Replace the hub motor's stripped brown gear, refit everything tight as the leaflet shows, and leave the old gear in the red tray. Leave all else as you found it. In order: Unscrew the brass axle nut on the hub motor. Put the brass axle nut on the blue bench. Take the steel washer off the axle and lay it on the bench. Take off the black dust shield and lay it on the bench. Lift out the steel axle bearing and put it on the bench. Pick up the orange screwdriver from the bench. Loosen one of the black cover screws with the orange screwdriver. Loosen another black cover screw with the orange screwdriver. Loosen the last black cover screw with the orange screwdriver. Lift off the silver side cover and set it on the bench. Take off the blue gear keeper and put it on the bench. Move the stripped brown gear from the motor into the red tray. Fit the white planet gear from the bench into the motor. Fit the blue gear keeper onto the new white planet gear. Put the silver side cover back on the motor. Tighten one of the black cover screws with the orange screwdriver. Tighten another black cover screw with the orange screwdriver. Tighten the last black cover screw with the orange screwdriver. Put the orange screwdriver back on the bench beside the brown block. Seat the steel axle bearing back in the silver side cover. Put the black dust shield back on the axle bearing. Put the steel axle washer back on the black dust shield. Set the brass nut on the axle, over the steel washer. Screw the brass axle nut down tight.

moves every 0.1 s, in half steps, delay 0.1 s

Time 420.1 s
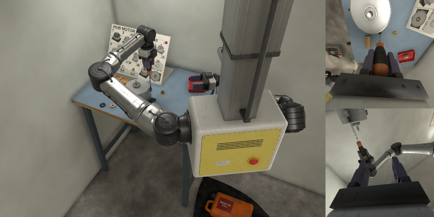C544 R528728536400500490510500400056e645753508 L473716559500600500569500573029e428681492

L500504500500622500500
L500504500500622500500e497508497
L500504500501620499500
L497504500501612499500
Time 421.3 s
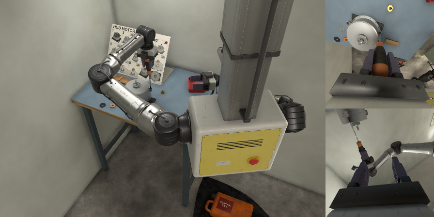C544 R528728536400500490510500400056e645753508 L473716559500600500594500467029e428684492

L501494501500404500500e503486500
L501498501500380500500
L501500499500378500500e500490497
L503500500500376500500
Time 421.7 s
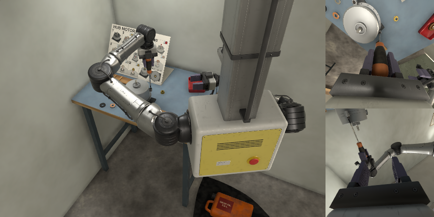C544 R528728536400500490510500400056e645753508 L473715559500600500591500542029e428681492

L501498501500376500500
L500500503500376500500
L500500503500376500500e501490499
L501500501500376500500
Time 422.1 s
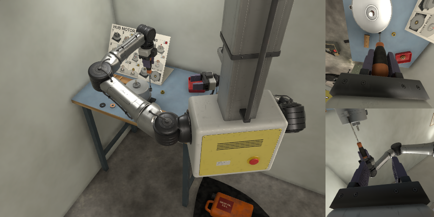C544 R528728536400500490510500400056e645753508 L474715559500600500524500597029e428680492

L501498501500376500500
L499500501500376500500e501490499
L499500501500376500500
L499498501500376500500
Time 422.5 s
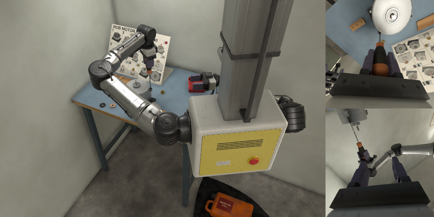C544 R528728536400500490510500400056e645753508 L474715560500600500438500579029e429678492

L499500501500378500500e501492499
L497500500500378500500
L497498500501376499500e498486493
L497498500501376499500
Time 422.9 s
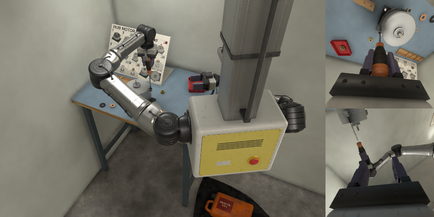C544 R528728536400500490510500400056e645753508 L473715560500600500400500501029e429676492

L497498500500376500500
L499500499499376499500e503488500
L500500500500380500500
L499500499500398500500
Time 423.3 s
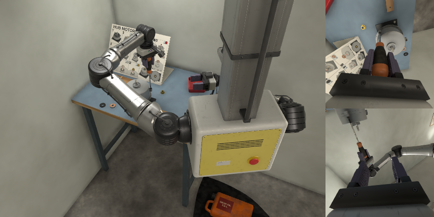C544 R528728536400500490510500400056e645753508 L473715560500600500435500424029e429674491

L499502499500420500500
L500506500500456500500
L500512500500492500500
L500510500500546500500e500500500
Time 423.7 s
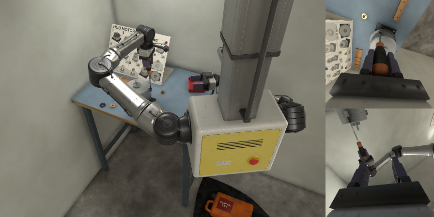C544 R528728536400500490510500400056e645753508 L473716560500600500466500406029e429674491

L501506501500592500500
L501506501500616500500
L503506500500620500500
L501506499500620500500e499510501
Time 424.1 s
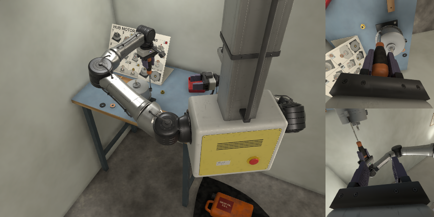C544 R528728536400500490510500400056e645753508 L473716560500600500412500453029e429676492

L501506499500622500500
L500506500500622500500
L501506499500622500500e499508501
L501506499500620500500
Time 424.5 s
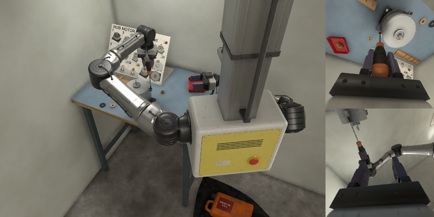C544 R528728536400500490510500400056e645753508 L473716560500600500407500537029e429678492

L501506499500622500500
L501506499500622500500e499510501
L501506499500622500500
L500506497501620501500
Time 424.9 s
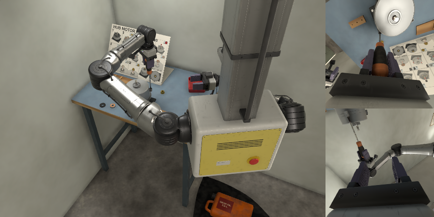C544 R528728536400500490510500400056e645753508 L474716560500600499468501595029e428679492

L500504497503620500500e497510500
L499504499501622499500
L500504500500622500500e497506497
L500504500500622500500
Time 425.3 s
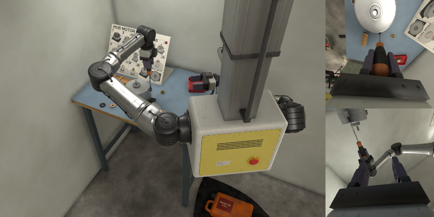C544 R528728536400500490510500400056e645753508 L473716559500600500551500586029e428681492

L500504500501622501500
L499504499501622499500e496506496
L499504499501622499500
L499504499501622499500
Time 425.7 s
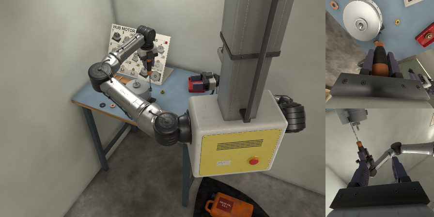C544 R528728536400500490510500400056e645753508 L473716559500600500599500516029e428682492

L500504500500614500500e500510503
L500504500500574500500
L500504500500530500500
hold
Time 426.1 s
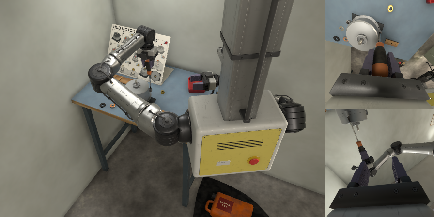C544 R528728536400500490510500400056e645753508 L473716559500600500593500464029e428683492

hold
L500498500500498500500
L500492500500488500500
L501490501500448500500
L503494500500404500500e501488499
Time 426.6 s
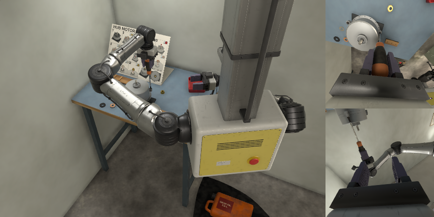C544 R528728536400500490510500400056e645753508 L473716559500600500596500471029e428683493

L503498500500382500500
L501500501500376500500
L501500501500376500500e501490499
L501500501500376500500
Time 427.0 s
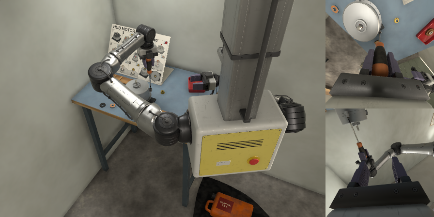C544 R528728536400500490510500400056e645753508 L473715559500600500585500552029e428681492

L501498501500378500500
L501500501500376500500e501490499
L500500500500376500500
L499498501500376500500
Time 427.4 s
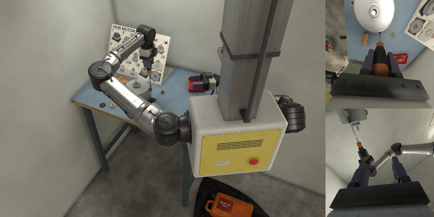C544 R528728536400500490510500400056e645753508 L474715559500600500513500599029e428679492

L499498501500376500500e501488499
L500500503500376500500
L499500501500376500500
L497500500499376499500e501492499
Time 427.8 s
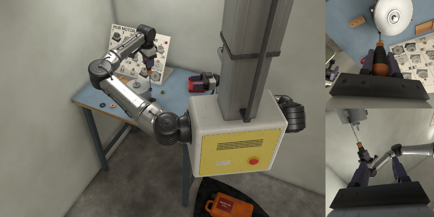C544 R528728536400500490510500400056e645753508 L474715560500600501431500572029e429678492

L497500500499376499500
L499500501500376500500
L499500501500376500500e501488499
L499498499500376500500
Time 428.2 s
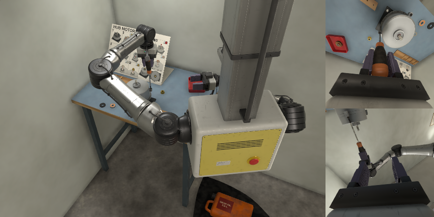C544 R528728536400500490510500400056e645753508 L473715560500600500400500490029e429676492

L499498499500376500500
L499500499500380500500e501488496
L499500499500398500500
L499500499500422500500
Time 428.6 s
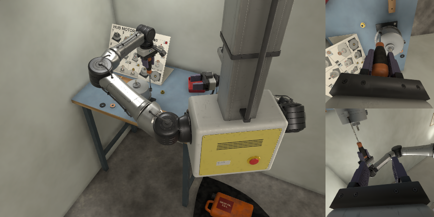C544 R528728536400500490510500400056e645753508 L473715560500600500450500414029e429673491

L500506500500456500500
L500512500500492500500
L500510500500546500500
L500506500500592500500e499506501
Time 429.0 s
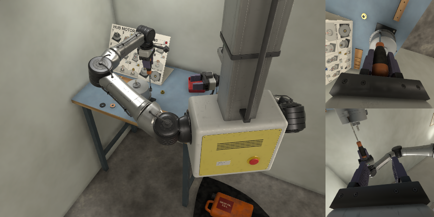C544 R528728536400500490510500400056e645753508 L473716560500600500463500407029e429674491

L501506501500614500500
L501506501500620500500
L501506501500622500500e500510503
L501506499500622500500
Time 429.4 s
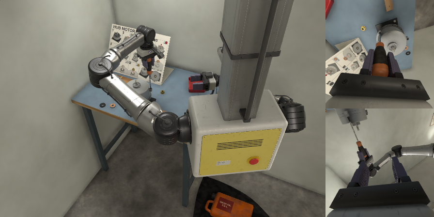C544 R528728536400500490510500400056e645753508 L473716560500600500404500473029e429676492

L501506499500622500500
L501506499500622500500e497510500
L501506499500620500500
L501506499500622500500
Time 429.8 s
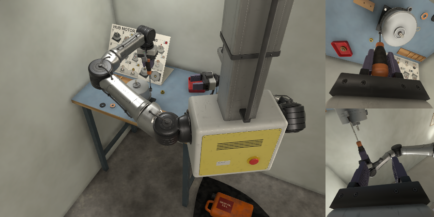C544 R528728536400500490510500400056e645753508 L473716560500600500412500547029e428677492

L501506499500622500500e499510501
L501506499500622500500
L501504499501622501500
L500504497501622501500e497512500
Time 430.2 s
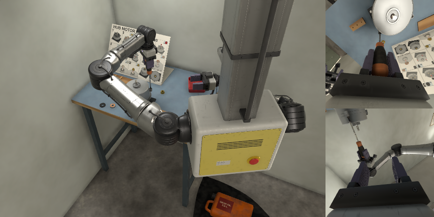C544 R528728536400500490510500400056e645753508 L474716559500600500489500599029e428680492

L499504499501622499500
L499504499500622500500e497504497
L500504500500622500500
L500504500501622501500
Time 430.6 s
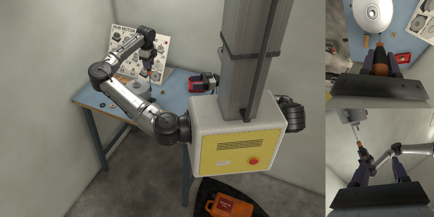C544 R528728536400500490510500400056e645753508 L473716559500600500560500580029e428681492

L499504499500622500500e499510501
L497504500501622499500
L497504500501620499500e497504497
L500504500500612500500
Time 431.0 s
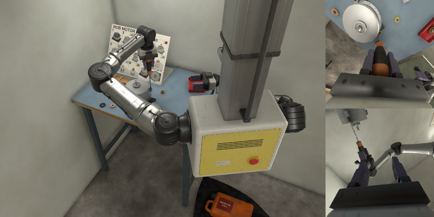C544 R528728536400500490510500400056e645753508 L473717559500600500600500505029e428682492

L500504500500572500500
L500504500500530500500
L500504500
hold
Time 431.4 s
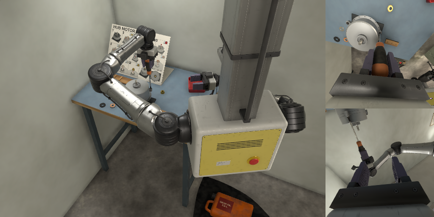C544 R528728536400500490510500400056e645753508 L473717559500600500593500464029e428683492

hold
L500498500500500500500
L500492500500490500500
L503490500500448500500
L503494500500402500500e500490497
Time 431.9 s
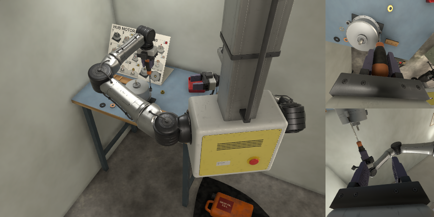C544 R528728536400500490510500400056e645753508 L473716559500600500595500470029e428683492

L501498501500380500500
L501500501500376500500
L501502501500376500500e500492497
L501500501500378500500
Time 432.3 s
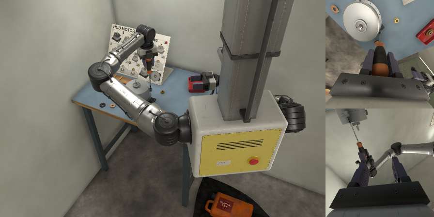C544 R528728536400500490510500400056e645753508 L473715559500600500585500552029e428681492

L501498501500376500500
L501498501500376500500e501490499
L500500500500378500500
L499500501500378500500
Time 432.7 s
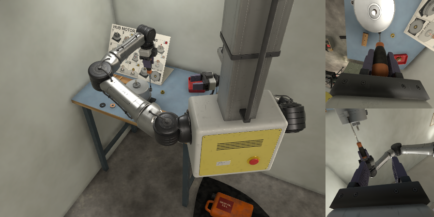C544 R528728536400500490510500400056e645753508 L474715559500600500513500599029e428679492

L499500501500376500500e501490499
L500500503500376500500
L499498501500376500500
L499500501499376499500e503488500
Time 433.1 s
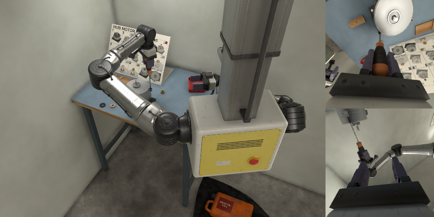C544 R528728536400500490510500400056e645753508 L474715560500600500423500564029e429678492

L497500500499376499500
L497498500500376500500
L497500500500376500500e500488494
L500500500500376500500
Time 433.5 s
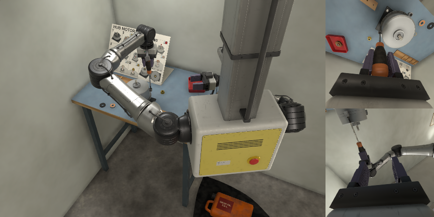C544 R528728536400500490510500400056e645753508 L473715560500600500400500491029e429675491

L499498499500374500500
L499498499500380500500e501490499
L499500499500398500500
L500502500500422500500
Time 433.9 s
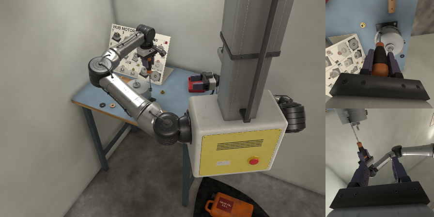C544 R528728536400500490510500400056e645753508 L473715560500600500450500413029e429673491

L500506500500456500500
L500512500500492500500
L500510500500544500500e499502499
L500506500500588500500e500506503
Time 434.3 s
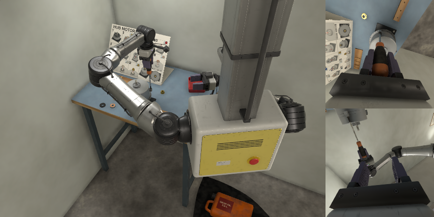C544 R528728536400500490510500400056e645753508 L473717560500600500463500407029e429673491

L501506501500612500500
L501506501500616500500
L500506500500616500500e499510501
L500506500500616500500
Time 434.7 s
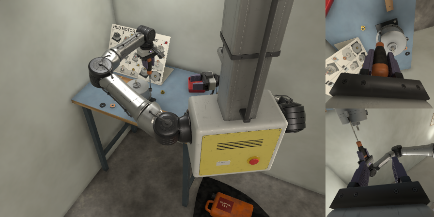C544 R528728536400500490510500400056e645753508 L473717560500600500405500469029e429676492

L501506499500616500500
L501506499501618501500e499508501
L501506499500618500500
L500506500500618500500
